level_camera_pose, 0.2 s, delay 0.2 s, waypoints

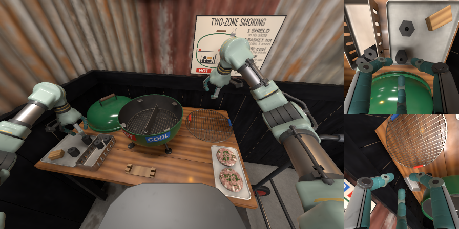R 217 305 550, 0 91 42, -91 18 -37, 40, tips 0 -28 146, 24 14 146, -24 14 147. L -493 473 411, 0 100 -1, -93 0 -36, 47, tips 0 31 146, 27 -16 147, -27 -16 146. Base. Head 0 40. Camera 570, 0 65 76, 100 0 0
R554576387500591542409518463040t500500500i500500500m500500500 L377618353500600499407500464047t500500500i500500500m500500500 B500500500 E500500

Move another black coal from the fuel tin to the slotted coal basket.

R554576388500591542409518463040 L377621353500600499407500463046m499500500
